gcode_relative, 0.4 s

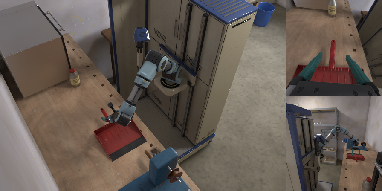R 216 -654 89, -73 2 -68, 2 100 1, 80. Camera 1194 -1072 1458, -55 37 -75, 56 83 0

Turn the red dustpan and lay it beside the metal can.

G91 G1 X-12.5 Y-6.0 Z-28.8 A0.0 B0.0 C0.5 S52.0
